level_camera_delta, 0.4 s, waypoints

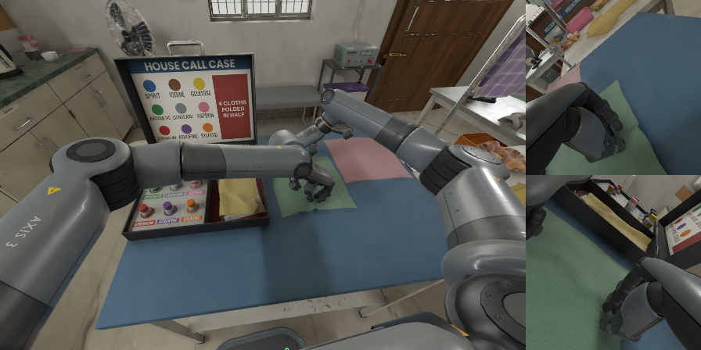R 143 483 544, -1 100 -2, -99 -1 -13, 7, tips 17 27 124, 24 48 124, 6 52 125, -13 40 67. L 164 483 372, 1 100 -1, -99 1 -14, 7, tips 16 -33 124, 24 -57 125, 6 -55 124, -13 -40 67. Base. Head -11 46. Camera 501, 0 72 70, 100 0 0

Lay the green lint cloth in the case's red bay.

R501502500500500500493t501514497i500496498m500494497r500500497 L500503500500500500493t500492499i500499500m500508500r500500499 B500500501
